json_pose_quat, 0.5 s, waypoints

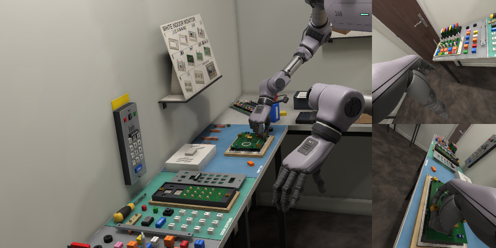R 212 -399 33, 0 0 -100, 86 51 0, 4, tips 14 32 107, 22 57 109, 5 45 63, -12 43 56, -28 40 51. L 593 424 223, 0 0 -100, -100 0 0, 96, tips 15 12 123, 26 -105 124, 5 -106 125, -16 -106 122, -40 -102 103. Base. Camera 1113 1197 706, -31 -90 -30, -93 36 -11
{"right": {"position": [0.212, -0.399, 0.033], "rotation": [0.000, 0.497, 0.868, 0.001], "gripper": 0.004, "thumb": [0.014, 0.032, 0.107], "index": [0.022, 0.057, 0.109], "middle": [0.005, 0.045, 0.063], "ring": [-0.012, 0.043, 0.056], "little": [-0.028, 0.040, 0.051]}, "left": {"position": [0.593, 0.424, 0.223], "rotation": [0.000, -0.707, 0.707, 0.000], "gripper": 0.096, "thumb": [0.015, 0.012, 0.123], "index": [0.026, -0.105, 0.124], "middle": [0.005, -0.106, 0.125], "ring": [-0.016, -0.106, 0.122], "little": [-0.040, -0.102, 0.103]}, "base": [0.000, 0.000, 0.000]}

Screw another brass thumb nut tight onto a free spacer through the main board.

{"right": {"position": [0.211, -0.398, 0.032], "rotation": [0.001, 0.497, 0.868, 0.000], "gripper": 0.000, "thumb": [0.017, 0.039, 0.105], "index": [0.021, 0.049, 0.104], "little": [-0.027, 0.039, 0.051]}, "left": {"position": [0.593, 0.425, 0.223]}}
